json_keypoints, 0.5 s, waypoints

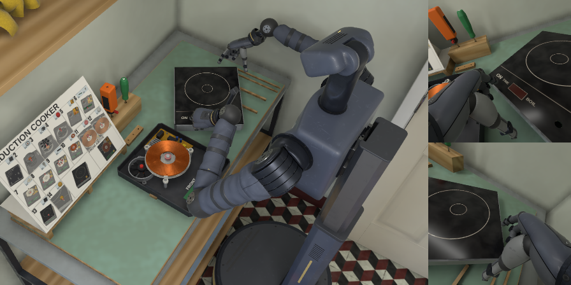R 571 -356 913, -8 29 -95, 95 30 1, 71, tips 15 -12 123, 16 105 124, 6 43 74, -10 40 66, -22 39 60. L 472 -38 906, 11 -33 -94, -95 -30 0, 71, tips 15 12 123, 15 -104 124, 6 -44 74, -10 -40 66, -21 -39 59. Base. Camera -142 923 2253, 31 -53 -79, -80 -59 8
{"right": {"points": [580.1, -391.4, 1027.8, 527.2, -369.9, 912.9, 614.2, -342.9, 914.0], "thumb": [15.3, -11.9, 123.1], "index": [15.6, 105.1, 123.8], "middle": [6.2, 43.3, 74.3], "ring": [-10.0, 40.3, 65.7], "little": [-21.6, 39.5, 59.6]}, "left": {"points": [459.3, 2.0, 1018.5, 428.6, -51.2, 905.8, 515.6, -24.0, 906.1], "thumb": [15.1, 12.5, 122.9], "index": [15.4, -103.6, 124.4], "middle": [6.4, -43.7, 74.3], "ring": [-9.7, -40.3, 65.9], "little": [-21.2, -38.6, 59.1]}, "base": [0.0, 0.0, 0.000]}

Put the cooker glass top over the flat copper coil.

{"right": {"points": [473.3, -360.9, 1024.3, 436.4, -312.1, 911.5, 524.3, -335.5, 909.3], "thumb": [15.6, -11.3, 123.4], "index": [15.7, 105.1, 123.7], "middle": [6.2, 43.3, 74.5], "ring": [-10.0, 40.5, 65.8], "little": [-21.0, 38.7, 58.7]}, "left": {"points": [576.6, 22.5, 1013.9, 517.9, -7.8, 903.9, 605.6, -31.7, 901.2], "thumb": [15.4, 12.3, 122.7], "index": [15.3, -104.7, 123.9], "middle": [6.4, -43.7, 74.4], "ring": [-9.7, -40.3, 65.0], "little": [-20.7, -38.8, 58.7]}}
